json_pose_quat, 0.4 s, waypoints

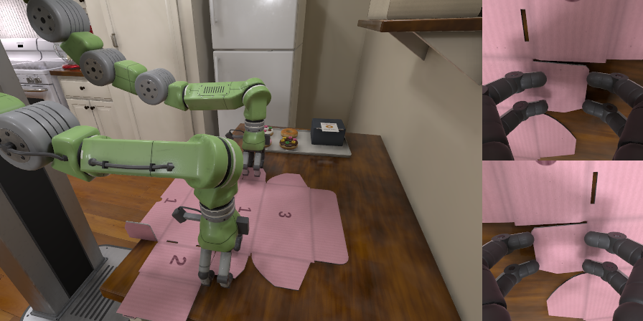R 663 -176 10, 0 8 -100, 0 100 8, 52, tips 18 -38 132, 18 31 130, -18 31 130, -18 -37 132. L 664 176 10, 0 -8 -100, 0 100 -8, 41, tips 18 33 131, 18 -24 129, -18 -24 129, -18 32 131. Base. Camera 779 -501 444, -20 85 -49, 98 21 -3
{"right": {"position": [0.663, -0.176, 0.010], "rotation": [0.000, -0.001, -0.999, -0.040], "gripper": 0.052, "thumb": [0.018, -0.038, 0.132], "index": [0.018, 0.031, 0.130], "middle": [-0.018, 0.031, 0.130], "ring": [-0.018, -0.037, 0.132]}, "left": {"position": [0.664, 0.176, 0.010], "rotation": [0.000, 0.001, 0.999, -0.040], "gripper": 0.041, "thumb": [0.018, 0.033, 0.131], "index": [0.018, -0.024, 0.129], "middle": [-0.018, -0.024, 0.129], "ring": [-0.018, 0.032, 0.131]}, "base": [0.000, 0.000, 0.000]}

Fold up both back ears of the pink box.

{"right": {"position": [0.660, -0.145, 0.047], "rotation": [0.001, 0.000, -0.999, -0.044], "gripper": 0.041, "thumb": [0.018, -0.026, 0.129], "index": [0.018, 0.031, 0.131], "middle": [-0.018, 0.031, 0.131], "ring": [-0.018, -0.026, 0.129]}, "left": {"position": [0.662, 0.143, 0.045], "rotation": [0.000, 0.002, 0.999, -0.043], "gripper": 0.040, "thumb": [0.018, 0.029, 0.130], "index": [0.018, -0.027, 0.130], "middle": [-0.018, -0.027, 0.130], "ring": [-0.018, 0.027, 0.130]}}
